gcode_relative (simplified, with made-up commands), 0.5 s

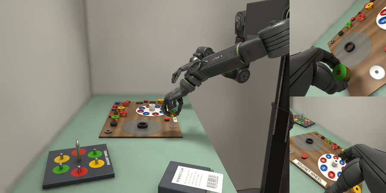R 431 -147 157, 20 29 -93, 98 -5 20, 81, tips 13 -10 103, 18 89 104, 3 90 105, -11 90 102, -24 88 86. L 566 119 96, 0 0 -100, -98 21 0, 28, tips 13 -19 104, 20 -61 105, 5 -59 105, -8 -36 47, -18 -35 43. Base. Camera 840 1014 430, -17 -95 -27, -98 18 -1

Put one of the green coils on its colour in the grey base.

T1 G91 G1 X0.1 Y-0.3 Z-0.1
T2 G91 G1 X0.0 Y-0.4 Z0.0 A0.0 B0.0 C0.0 S13.5
T2 M100 (thumb) -0.3 1.5 0.9
M100 (base) 4.9 20.3 -6.2
